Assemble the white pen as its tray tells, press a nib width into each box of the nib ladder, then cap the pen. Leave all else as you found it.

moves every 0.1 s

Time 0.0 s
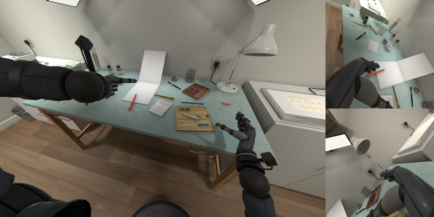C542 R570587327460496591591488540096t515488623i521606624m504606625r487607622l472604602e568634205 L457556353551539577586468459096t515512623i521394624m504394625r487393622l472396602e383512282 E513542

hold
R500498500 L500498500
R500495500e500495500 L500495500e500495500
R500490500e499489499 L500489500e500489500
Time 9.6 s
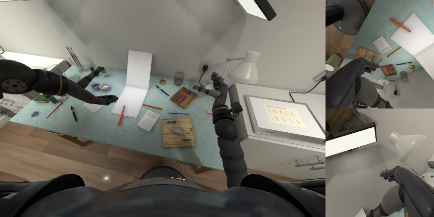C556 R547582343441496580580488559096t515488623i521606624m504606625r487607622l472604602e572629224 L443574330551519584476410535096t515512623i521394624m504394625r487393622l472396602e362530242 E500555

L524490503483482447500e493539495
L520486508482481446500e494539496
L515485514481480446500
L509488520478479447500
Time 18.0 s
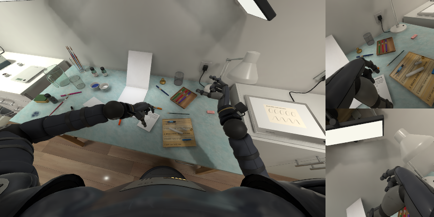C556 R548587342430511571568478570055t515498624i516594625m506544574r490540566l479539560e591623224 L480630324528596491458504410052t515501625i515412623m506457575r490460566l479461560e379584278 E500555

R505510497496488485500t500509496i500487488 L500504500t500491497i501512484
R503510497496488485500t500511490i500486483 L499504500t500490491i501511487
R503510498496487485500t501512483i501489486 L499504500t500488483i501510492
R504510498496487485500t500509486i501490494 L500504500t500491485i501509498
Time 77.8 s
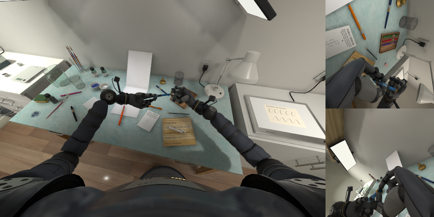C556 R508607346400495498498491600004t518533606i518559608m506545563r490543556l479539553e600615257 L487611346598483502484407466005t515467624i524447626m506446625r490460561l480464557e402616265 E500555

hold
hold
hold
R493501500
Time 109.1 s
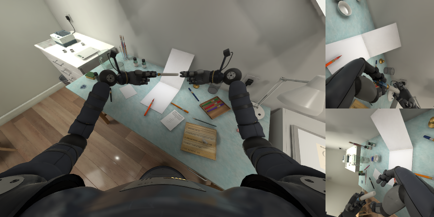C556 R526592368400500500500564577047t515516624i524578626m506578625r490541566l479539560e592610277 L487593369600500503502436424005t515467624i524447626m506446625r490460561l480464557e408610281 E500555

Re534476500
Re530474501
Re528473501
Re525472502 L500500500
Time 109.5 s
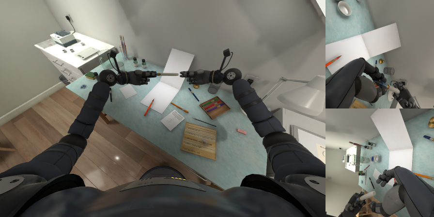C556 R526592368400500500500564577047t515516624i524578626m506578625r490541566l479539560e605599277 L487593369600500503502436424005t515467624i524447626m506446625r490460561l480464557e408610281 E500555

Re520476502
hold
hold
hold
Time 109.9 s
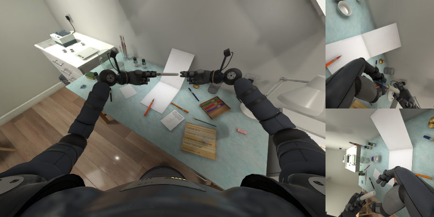C556 R526592368400500500500564577047t515516624i524578626m506578625r490541566l479539560e610593278 L487593369600500504502436424005t515467624i524447626m506446625r490460561l480464557e408610281 E500555

R492500499516500500500t500508500i500491500m500492500 L500500500479500499500
R484500499532500500500t500502500i500498500m500499500 L500500500458500499500
R481501500538500500500t500508499i500496499m500497499r500500498l500500498 L500499500449500500500
R481501500539501500500t500504500i500493500m500495500r499500500l500500499 L500500499448500500500
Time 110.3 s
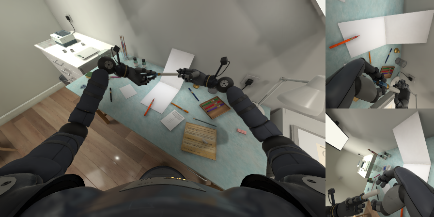C556 R520592368400500500500525597036t515522624i524573625m506574625r490541565l479539559e605602275 L487593369600501504502404472005t515467624i524447626m506446625r490460561l480464557e409603290 E500555

R482501500538501500500i500494500m500495500 L500499499449500500500
R482501500538500500500t500502501i500495500m500496501r500500501l500500501 L500499500451501500500
R482500500538500500500t500503500m500496500 L500499500451501500500
R482501500537500500500t500504499i500496499m500498499l501500500 L501499499451501500500e520468527
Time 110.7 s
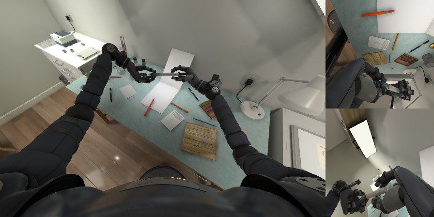C556 R512592368400500500500470595026t515526624i524567625m506567625r490540566l478539560e583618271 L487593368600503502502411545005t515467624i524447626m506446625r490460561l480464557e417591303 E500555

R482501500537500500500t500501500i500499500m500499500 L501499499452501501500e515462525
R483501500537500500500t500507499i500496499m500497499r500500499l500500499 L500500500453500501500e519462523
R487500500527501500500t500502500i500499500m500499500l500499500 L499500501466499500500
R494500500513501500500t500508498i499496499m500496499r500500498l500500498 L500499500485500500500
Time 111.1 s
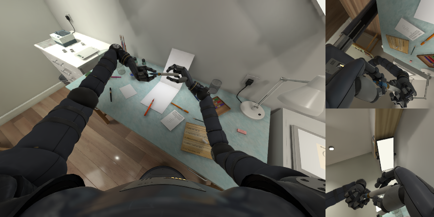C556 R507593368400500500501434575019t515530624i524564625m506565625r490540566l479539559e562622274 L487592368600504500502447585005t515467624i524447626m506446625r490460561l480464557e425577312 E500555

R499499499t500497501i500503501m500501501r500500501l500500501 L500500499
Rr500500501
hold
Ri500501500
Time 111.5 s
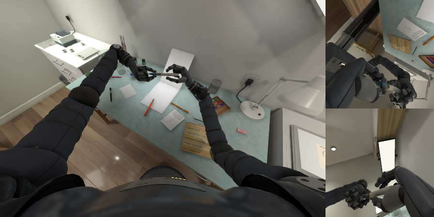C556 R506593368400500501501431573023t515528625i524566626m506566625r490540566l478539560e561622275 L487592368600504499503450586005t515467624i524447626m506446625r490460561l480464557e426577313 E500555

hold
R500500500 L500500501
R500500500
hold
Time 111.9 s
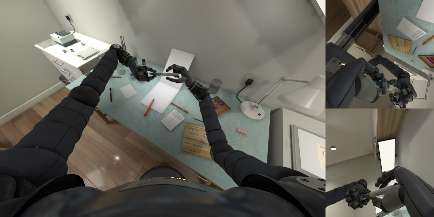C556 R506593368400500501501431573024t515528625i524566625m506566625r490540566l478539560e561622275 L487592368600504499503450586005t515467624i524447626m506446625r490460561l480464557e427576313 E500555

hold
R500501499500500501500t500506500i500495500m500495500
R500502498500500503500
Rt500506500i500495500m500494500e500501497
Rt500506500i500494500m500494500
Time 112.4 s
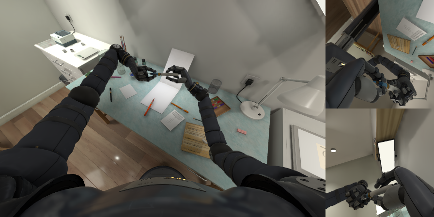C556 R506593368400497501502432573014t515532625i524562626m506562626r490540566l478539560e561622274 L487592368600504499503450586005t515467624i524447626m506446625r490460561l480464557e427576313 E500555

Rt500505500i500495500m500494500
Rt500501500i500494500m500499500
Ri500494500m500500499
R499500500497500500500t500508498i500498499m500495498l501500499 L500500500502500500500
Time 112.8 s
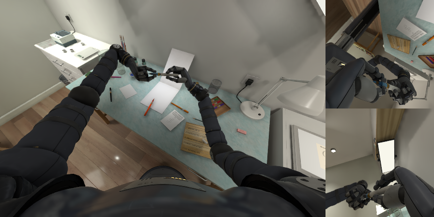C556 R506593368400497501503432573009t515534625i524557626m506559626r490540566l478539560e561622274 L487592368600504499503450586005t515467624i524447626m506446625r490460561l480464557e427576313 E500555

R499500500483500500500t501515496i499497498m500492497r500500497l501500498 L500500500516500499500
R500500499468499500500t501517495i499497498m499491497l501500497 L500500499532500499500
R500499498463499500500t501515495i499495498m499491496r500500497 L500500498537501500500
R500498498466499501500t501515495i498494498m499490496r500500497l501500497e555483502 L500499499534501500500
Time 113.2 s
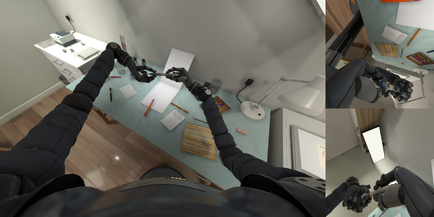C556 R506593368400498501502464593006t515537625i524556625m506559626r490540563l479539557e573622271 L487593368600504500503422562005t515467624i524447626m506446625r490460561l480464557e418582308 E500555

R500499499469499501500t501516494i498493497m500489495r500500497 L501500501530501499500
R500500501469499500500t501513496i498495498m500490496r500500497l500500498 L501501501529501499500
R500499500470499500500i499495498r500500497l500500498 L500500500529501500500
R500499499470499501500t501514495l500500498 L500499500528501500500e482510485
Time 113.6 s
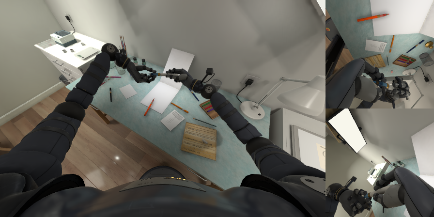C556 R506593368400497501501508600006t516537625i523555625m507559626r490540560l479539554e596607277 L487593368600503500503402522005t515467624i524447626m506446625r490460561l480464557e410587302 E500555

R500500499470499501500r500501497l500501498 L500499500528500499500
R500500500465499500500e513473516 L500500500533500499500
R500499501457499500500l500501499 L500500500541501499500
R499499501452499500500t500513496r499501499l500501499 L500500500547501499500
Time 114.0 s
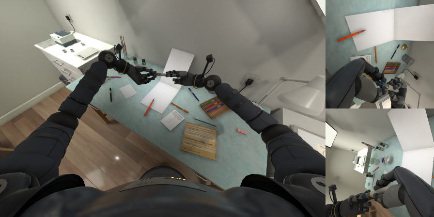C556 R506593368400497501499556583006t516537625i524555625m507559626r491541557l479540552e604594284 L487593369600502500502404471005t516467624i524447626m506446625r490460561l480464557e402594294 E500555

R499499500449499500500t500514495 L499500500549501499500
R499499500448499501500t500516494i499494498m499489495r499501499l500501499 L500500500549501499500
R500499501449498501500t501518494m499488495r500501499l500501499e483477528 L500500501550501499500
R500499501453498501500t501518493i498493498m499487494 L500500501546501499500
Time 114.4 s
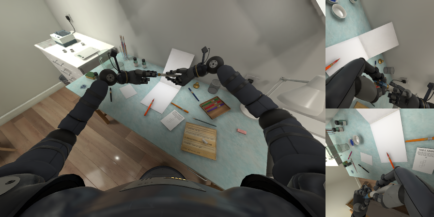C556 R506593368400497502497598521005t516537625i524555625m506559626r490542556l478541551e599585296 L487593369600502499500448414005t516467624i524447626m506446625r490460561l480464557e400605281 E500555

R500499500460498500500 L500500501539500500500
R499500500465498500500r500501500 L500500500534500500500
R499499500467499500500t500515495i499495498m500488495 L500500500533501499500
R500499500467499500500t499512496i499496498m500490495 L500500500533501499500e540527489
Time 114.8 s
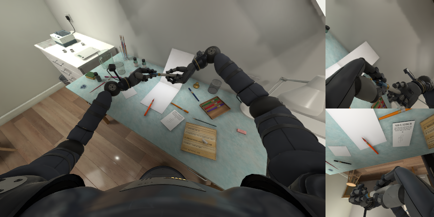C556 R506593368400497502497596472005t516537624i523555625m506559626r490543556l478542551e590580304 L487592369600502499499494400005t516466624i524447626m506446625r490460561l480464557e407614275 E500555

R500500500467499501500e476489516 L501500500534500500500
R500501501465499501500 L501500500536500500500
R500500501462499501500t500514496i499497499 L500500500539501500500
R499500500462498500500t500515495i499496499 L500500500539501500500
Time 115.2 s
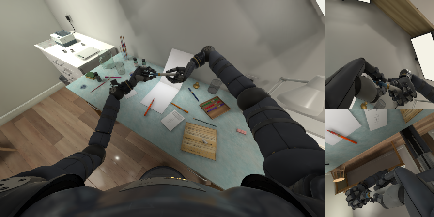C556 R506593368400497502497564423006t515536625i523555625m507559626r490543556l478542551e577575311 L487593369600501498498550413005t516466624i524447626m506446625r490460561l480464557e427622273 E500555

R499500500475499500500t501517494m499489495 L500499500526500500500
Rt501518494i499494498m499488495
Rt500516494i499495498
Rt500513495i499496498m499489495
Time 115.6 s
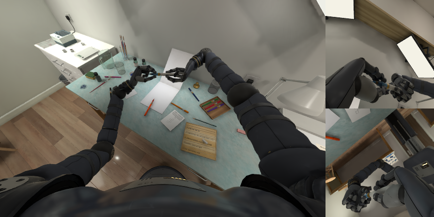C556 R506593368400497502497545411005t516537625i524555625m507559626r490543556l478542551e570574313 L487592369600501498498568427005t516466624i524447626m506446625r490460561l480464557e434621276 E500555

hold
hold
Rt500507498i500498499m500495498
Rt500501500i500500501m500500501
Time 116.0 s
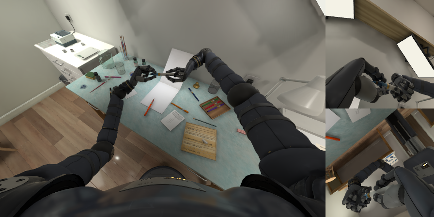C556 R506593368400497502497545411006t516536625i524555625m507559626r490543556l478542551e570574313 L487592369600501498498568427005t516466624i524447626m506446625r490460561l480464557e434621276 E500555

Rt500499500i500501500m500502500
Rt500498500i500503500m500503500
R500500500t500497499i500504499m500504499
Rt500492500i500508500m500507499r500499502l500499501
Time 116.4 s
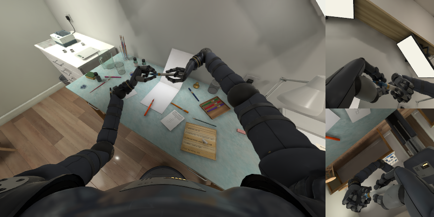C556 R506593368400497502497545411012t516534625i524559625m507563626r490543556l478542551e570574313 L487592369600502498498568427005t516466624i524447626m506446625r490460561l480464557e433621276 E500555

Ri500509500m500505499r500500504l501497503
Rm500502499r500499504l501498505
Ri500502500r500498506
Rr500498505l500500502
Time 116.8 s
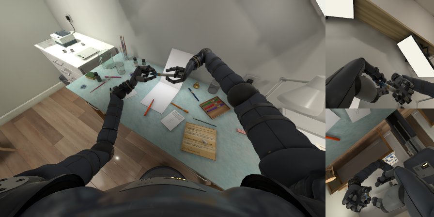C556 R506593368400497502497545411025t516527625i524567625m507567625r490542561l479539555e570574313 L487592369600502498498568427005t516466624i524447626m506446625r490460561l480464557e433621276 E500555

Rr500499504l500501503
hold
Rt500501499r500500502l500500502
Rl500500501
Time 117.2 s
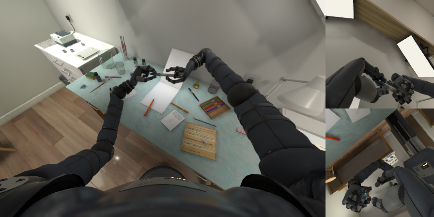C556 R506593368400497502497545411025t516527625i524566625m507567625r490540565l478540558e570574313 L487592369600502498498568427005t516466624i524447626m506446625r490460561l480464557e433621276 E500555

R500500500509500500500 L500500500491501501500e486501497
R500500501526500500500t499500500l501500501 L500501500474501501500
R500500501538500500500e536504489 L500501499463500500500e455495490
R501498500539499500500 L500499498462499500500
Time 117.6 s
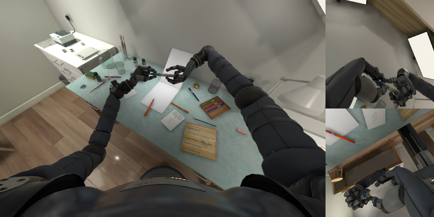C556 R506593369400497501497572430024t515528624i524566625m507567625r490540566l479540559e579575310 L487593369600502497496541409005t516466624i524447626m506446625r490460561l480464557e422620273 E500555

R501499500536500500500l500499501 L499500498464500500500
R500499501535500500500 L499500500465500500500
R500499501535500500500 L500500501465500500500
R501499501535500500500 L500500500465500500500
